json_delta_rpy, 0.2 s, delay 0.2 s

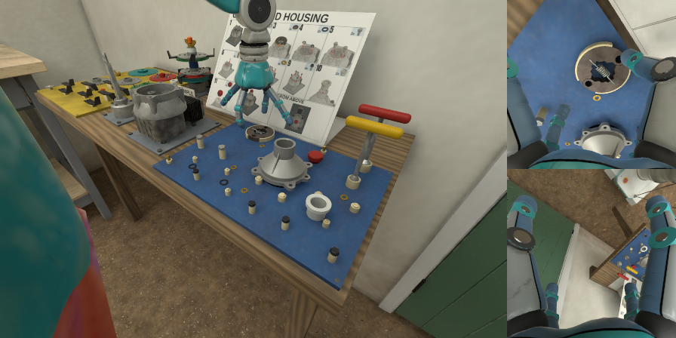R 383 -249 1301, 0 0 -100, 0 100 0, 126, tips 0 -73 123, 72 0 123, 0 72 123, -72 0 123. L 483 437 862, 1 1 -100, 97 22 1, 81, tips 0 47 123, 96 0 109, 0 -47 123, -96 0 109. Base. Head 47 37. Camera 135 63 1089, 54 58 -61, 73 -68 0

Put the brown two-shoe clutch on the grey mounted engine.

{"left": {"position": {"x": 1.2, "y": -0.8, "z": 0.4}}}
